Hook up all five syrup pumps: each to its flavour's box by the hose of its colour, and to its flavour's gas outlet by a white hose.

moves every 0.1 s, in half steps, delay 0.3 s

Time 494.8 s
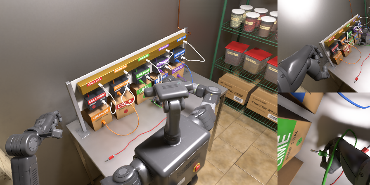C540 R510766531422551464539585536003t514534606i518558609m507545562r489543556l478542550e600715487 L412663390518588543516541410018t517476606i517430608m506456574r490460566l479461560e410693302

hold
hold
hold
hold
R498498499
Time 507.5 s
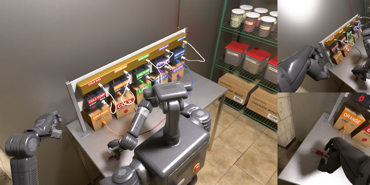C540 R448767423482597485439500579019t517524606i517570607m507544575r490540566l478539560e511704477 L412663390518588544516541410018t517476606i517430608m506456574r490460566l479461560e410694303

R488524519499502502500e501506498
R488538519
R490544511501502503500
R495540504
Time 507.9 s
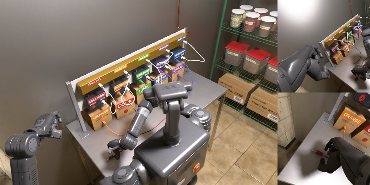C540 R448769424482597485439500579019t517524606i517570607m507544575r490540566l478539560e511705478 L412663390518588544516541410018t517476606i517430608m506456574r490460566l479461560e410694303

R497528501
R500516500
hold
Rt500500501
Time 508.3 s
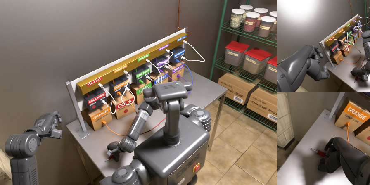C540 R446777426480597486440499580019t517524606i517570607m507544575r490540566l478539560e511709477 L412663390518588543516541410018t517476606i517430608m506456574r490460566l479461560e410694302

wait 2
Rt501504501i501495500
hold
Ri501495500
Ri500495500
Rt500502500i500495500
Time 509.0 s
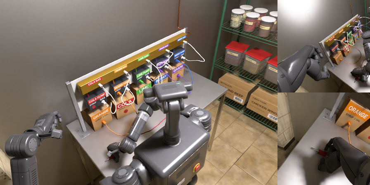C540 R445778426480597486440499580018t517524606i517570607m507544575r490540566l478539560e511710477 L412663390518588544516541410018t517476606i517430608m506456574r490460566l479461560e410694302

Rt500502500i501495500
Rt500503500i501495500
Rt500504500i501495500
Rt500502499i500498498m500500499
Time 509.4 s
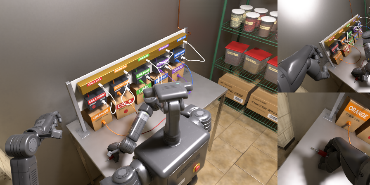C540 R446778425480597486440499580010t518528606i518562608m507544575r490540566l478539560e511710477 L412663390518588544516541410018t517476606i517430608m506456574r490460566l479461560e410694302

Rt500508496i501493495m500500497r500500498l501501498
Rt501513494i502488492r500500497
Rt501513494i503487493m500500497l501501497
Rt501510496i502490496m500500497r500500497
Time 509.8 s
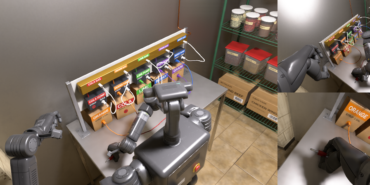C540 R446778425480597486440499580007t518530606i519559608m507544574r490540566l478539560e511710477 L412663390518588544516541410018t517476606i517430608m506456574r490460566l479461560e410694302

Rt501511495i500489496m500500497r500500497l501500498
Rt501512494i497489495m500500497l500500498
Rt502513493i501486493m500500497r500500497l500500498
Rm500500497l500500498
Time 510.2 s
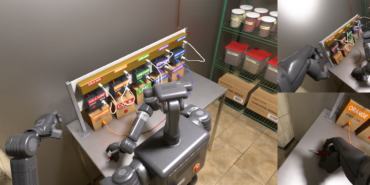C540 R445778425480597486440499580004t518532606i524558606m507544570r490540562l479540557e511710476 L412663390518588544516541410018t517476606i517430608m506456574r490460566l479461560e410694302

Rm500500497r500501497l500501498
Ri503487493m500500497l500501498
R504488502
R505470503e498478504
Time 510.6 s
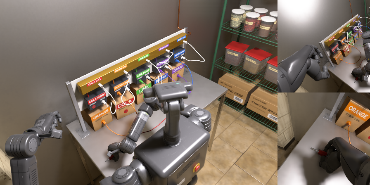C540 R445778426480597486440499580003t518533606i518558607m507544566r490540559l479540554e511710476 L412663390518588544516541410018t517476606i517430608m506456574r490460566l479461560e410694302

R511452505498502499500t501511494i502489495m500501499r500501499l500501499e502468510
R518444509496504498500t500506496i501493498m500501499e510468516
R528444512495506497500t500505496i501494498r500501499l500501499e517470520
R536444517490510497500r500501499e526472524
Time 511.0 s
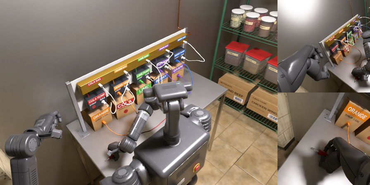C540 R446776426480597486440499580003t518533606i518558607m507544564r490541557l478541552e512708477 L412663390518588544516541410018t517476606i517430608m506456574r490460566l479461560e410694302

R543450522487514495500e535476529
R550452526486514493500t500506496i501492496
R555456528484516492500t500505497i501493497
R560462528481518493500t500506496i502492496
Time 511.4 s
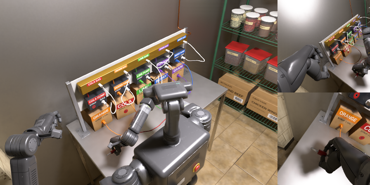C540 R450766427481597484443503582004t518533607i518559608m507545563r490542556l478542551e515702482 L412663390518588544516541410018t517476606i517430608m506456574r490460566l479461560e410694302

R564464533481522493500t500508495i502490495
R568468535480522492500t500510494i502489494e570486534
R569472536478524491500t501511493i502488494e577484533
R571476537477524488500t501513492i502487493
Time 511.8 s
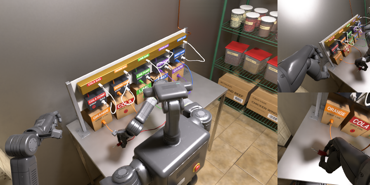C540 R462755433483595473454516587005t518533606i518559608m507545563r490543556l478542551e526699489 L412663390518588544516541410018t517476606i517430608m506456574r490460566l479461560e410693302

R571482537475524487500t501511493i502488494
R570488538474526489500t501512493i503487494
R568492537474528489500t501511494i502488495
R565494536474528489500t500506496i499492497r499501500
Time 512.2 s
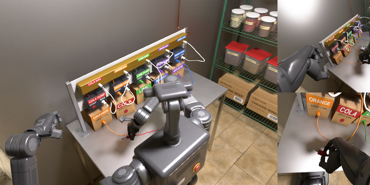C540 R476749440483591462472533590004t518533606i518559607m507545563r490543556l478542551e543696496 L412663390518588544516541410018t517476606i517430608m506456574r490460566l479461560e410694302

R560498536474528489500t501504497i496494497
R558502536475528492500
R553504532477530497500
R550504530483532502500
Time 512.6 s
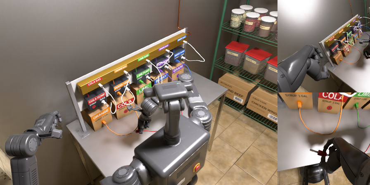C540 R490747447481584449492551586004t517533606i519559608m507545563r490543556l478542551e563697499 L412663390518588544516541410018t517476606i517430608m506456574r490460566l479461560e410694302

R544506527485534508500
R539510525488534510500
R536512525487536511500
R530512525487536511500
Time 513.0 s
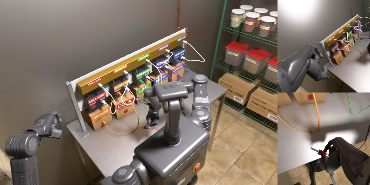C540 R501748454471575441512564576004t518533606i518559608m507545563r489543556l478542551e583699497 L412663390518588544516541410018t517476606i517430608m506456574r490460566l479461560e410694302

R527514525487536511500
R524516524488536510500
R519518523488534510500
R515518523487534511500
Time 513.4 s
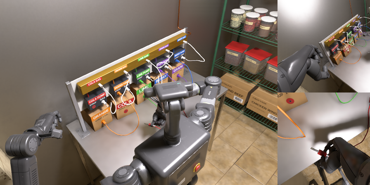C540 R508750459450567444524572565004t518533606i518559608m507545563r489543556l478542551e601699490 L412663390518588544516541410018t517476606i517430608m506456574r490460566l479461560e410694302

R508520524487536511500
R502522526488536510500
R495524527488536510500
R485524528487534511500
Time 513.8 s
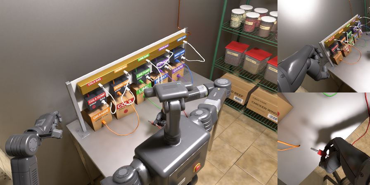C540 R511753464432557454533580550004t518533606i518559608m507545563r489543556l478542551e612698483 L412663390518588544516541410018t517476606i517430608m506456574r490460566l479461560e410694302

R468528535488530510500
R447532547492522507500e455518531
R426530552495514502500e431528543
R414524553t501505496e416530545
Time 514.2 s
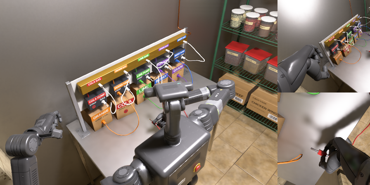C540 R510758470418548469537586534004t518533606i518559608m507545563r489543556l478542551e616699481 L412663390518588544516541410018t517476606i517430608m506456574r490460566l479461560e410694302

R414518550500502500500t501507496i502491496
R415510546t501509495i502489495
R421504540t501510494i503488493
R428502535t501512493i503487492
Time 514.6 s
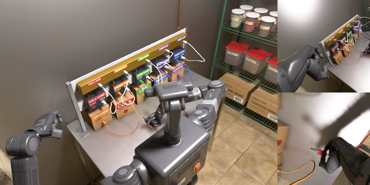C540 R496764480414544476539589525004t518533606i518559608m507545563r489543556l478542551e603704489 L412663390518588544516541410018t517476606i517430608m506456574r490460566l479461560e410693302

R439502527t501513492i502486492
R451500520t501511494i497488494
R469498511t502506497i495493497
Rt502504497i500494498
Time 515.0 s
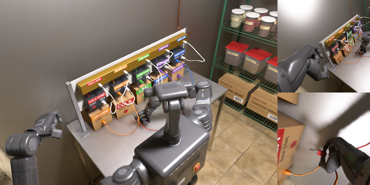C540 R479766489413544476538589526003t518533606i524558607m507545563r489543556l478542551e587709494 L412663390518588543516541410018t517476606i517430608m506456574r490460566l479461560e410694302

hold
hold
R502498501
hold
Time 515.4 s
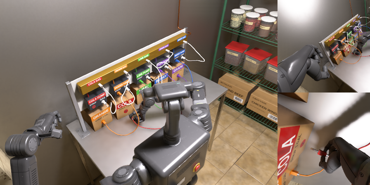C540 R471766491413544476538589526004t518533606i518559608m507545563r489543556l478542551e580710495 L412663390518588544516541410018t517476606i517430608m506456574r490460566l479461560e410694302

R496500507
R492500516500502500500e489494503
R487500520498504499500
R486500522
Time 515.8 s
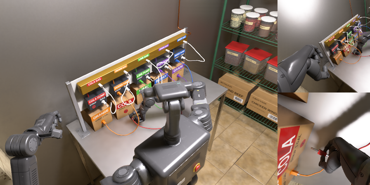C540 R472766491413544476538589526004t519533606i518559608m507545563r489543556l478542551e580710495 L412663390518588544516541410018t517476606i517430608m506456574r490460566l479461560e410694302

R488502519
R493500514
R496498512
R497498510
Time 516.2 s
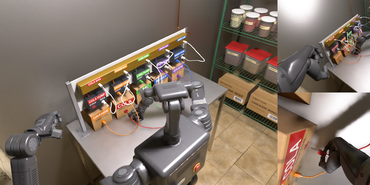C540 R469766494413544478539589525004t519533606i518559608m507545563r489543556l478542551e577710496 L412663390518588544516541410018t517476606i517430608m506456574r490460566l479461560e410694302

R495498509
R496498507
R496498507
R496500507
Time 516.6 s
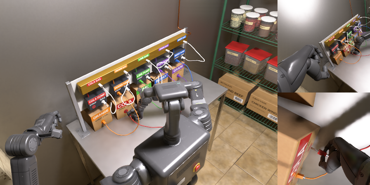C540 R468766498413544478539589525004t519533606i518559608m507545563r489543556l478542551e576710496 L412663390518588544516541410018t517476606i517430608m506456574r490460566l479461560e410694302

R496498507
R500498504
hold
hold
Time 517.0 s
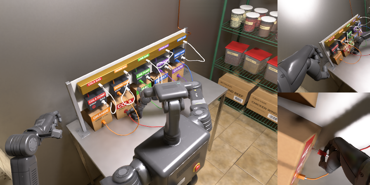C540 R466766499413544478539589524004t519533606i518559608m507545563r489543556l478542551e575710496 L412663390518588544516541410018t517476606i517430608m506456574r490460566l479461560e410694302

hold
R498498504t500508496i502489495l501499500
R494496508t500510494i503487493
R492494512t500512494i503485493
R490494515t501514493i502484492
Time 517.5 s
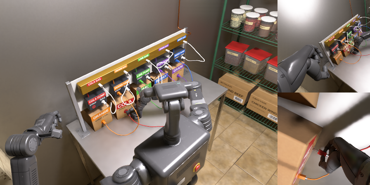C540 R466766500413544478539589524004t519533606i518559608m507545563r489543556l478542551e574710496 L412663390518588544516541410018t517476606i517430608m506456574r490460566l479461560e410694302

R488492519t501517491i501482490
R487494520t502519489i504480488
R488494519t503522486i505478485
R487492520t503524484i505476483
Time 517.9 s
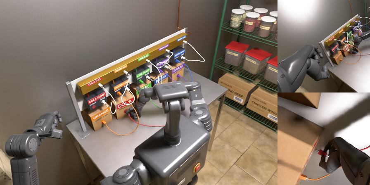C540 R465766501413545478539589524003t518533606i518559608m507545563r489543556l478541551e573711496 L412663390518588544516541410018t517476606i517430608m506456574r490460566l479461560e410694302

R485490524t504525483i506474481
R484490526
hold
R487492525i506474480
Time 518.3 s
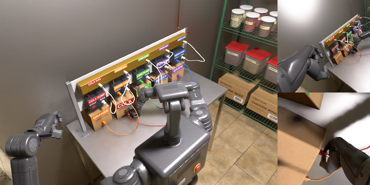C540 R464766503414545477540589524002t516535605i518559608m507545563r489543556l478541551e571711497 L413663389518588544516541410018t517476606i517430608m506456574r490460566l479461560e410694302

hold
hold
hold
R497494505
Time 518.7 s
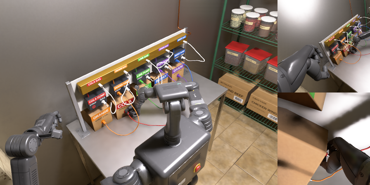C540 R463766505413545478540589524002t516535605i518559608m507545563r489543556l478541551e570711497 L412663390518588544516541410018t517476606i517430608m506456574r490460566l479461560e410694302

R501494503
R503496499
R504496497
hold
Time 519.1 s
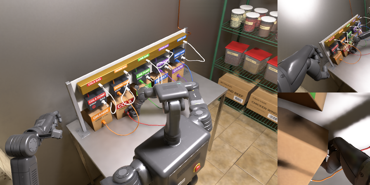C540 R463766505413545478540589524002t517535605i518559608m507545563r489543556l478541551e570711497 L412663390518588544516541410018t517476606i517430608m506456574r490460566l479461560e410694302

hold
hold
R504496497
hold
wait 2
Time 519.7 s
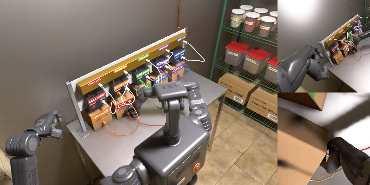C540 R463766504413544478539589524002t517535605i518559608m507545563r489543556l478541551e571711497 L412663390518588543516541410018t517476606i517430608m506456574r490460566l479461560e410694302

hold
R503498499t502513493i503485492 L511500501496498495500
R502498501t499500500i500499500 L519502507489496490500
Rt500499500i500501500 L538510517483492485500
Rt500498499 L557520529478490482500
R507498499t500498499i500500499 L572530539477490479500
R514496498t500497500i500501499 L582536547475490478500
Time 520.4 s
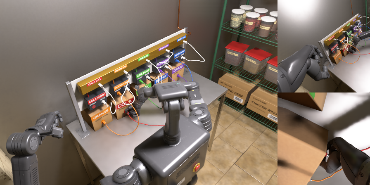C540 R463766505413544478539589524003t517534606i518560609m507545563r489543556l478541551e571711497 L414664391521589541519537409018t517476606i517430608m506456574r490460566l479461560e408694305

R525490495t500491501i500508499m500499504r500498503l500500502 L586540551475488478500
R531486491t500491502i499511499m500499506r500499503l500499503 L587540554477488479500
R536486487t500495500i499507499m500500506r500498506l501498506e537482499 L586542556480490478500
R537488481t500499500m500500506r500500504 L584542555480490478500
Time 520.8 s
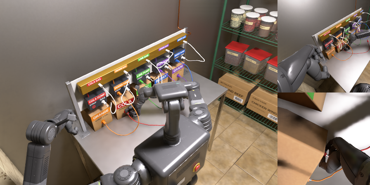C540 R464766504413544478539589524007t517532605i518562608m507545563r489543556l478541551e572711497 L428670398532591528530518406018t517476606i517430608m506456574r490460566l479461560e403693317

R536490474i500499500m500500505r500500502l500500503 L579544556479490480500
R535494466m500499504r500500502l500500502 L576544557479490480500
R538490461 L578546558481490481500
R543484455r500500502 L577546560481490484500
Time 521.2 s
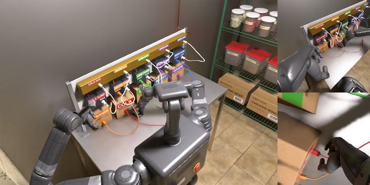C540 R471763502413544478539589525019t517524606i517571607m507544570r490541562l478539556e579708496 L446679409544589516538498408018t517476606i517430608m506456574r490460566l479461560e399691334

R549476453r500500502l501500501 L577548560489486495500
R550472456l501500501 L575546559497484505500
R551462457 L576546557503482513500
R556454457r500499501 L574548558503482513500
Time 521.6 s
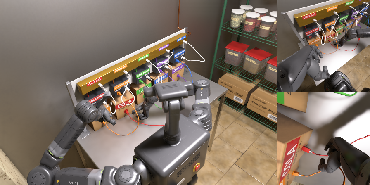C540 R479761494413544478539589525018t517524606i517570607m507543574r490541564l478539558e587707494 L462689421554584506543479412018t517476606i517430608m506456574r490460566l479461560e399690353

R559442460 L573548560503482513500
R560432461 L570548561503482513500
R560420466 L566550563503482515500
R560412470 L566550563502482514500
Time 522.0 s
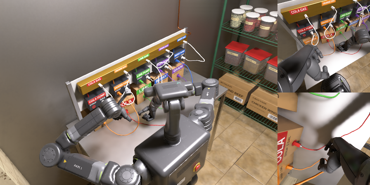C540 R490754485413544478539589524018t517524606i517570607m507543574r490541565l479539559e599703491 L478700435548587511554481418018t517476606i517430608m506456574r490460566l479461560e405686375

R558404478 L565552565502482514500
R556400484 L561552565503480515500
R551396493502496501500 L555550564503480515500
R546394499506492501500 L548544556502480514500e587432549
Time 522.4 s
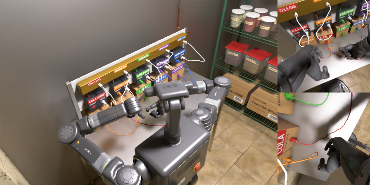C540 R503738479413544478539589524018t517524606i517570607m507543574r490540566l479539559e612696484 L492711449537591517566487426018t517476606i517430608m506456574r490460566l479461560e418683397

R537406503514484503500 L532530539503484513500e569414527
R527418505523476503500 L514512521502488510500e551442515
R519432507528472503500 L504504506500494504500e527482509
R513442509528472503500 L497500501
